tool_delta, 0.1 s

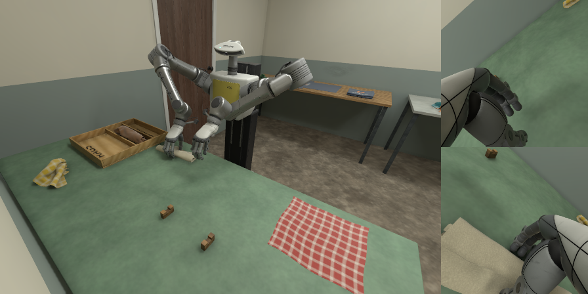R -226 573 933, 0 100 1, -46 1 -89, 61, tips 12 12 134, 25 89 135, 7 89 135, -12 90 131. L -75 482 778, -3 100 -4, 60 5 80, 32, tips 15 -27 134, 25 -75 135, 7 -75 136, -12 -75 131. Base. Camera 1410, 1 50 87, 100 -3 0

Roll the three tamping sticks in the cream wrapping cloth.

R500500501500500500491t501505500i500496500m500496500r501496500 L500500500500500500499t500500500i500501500m500500500r500501500 B500500500
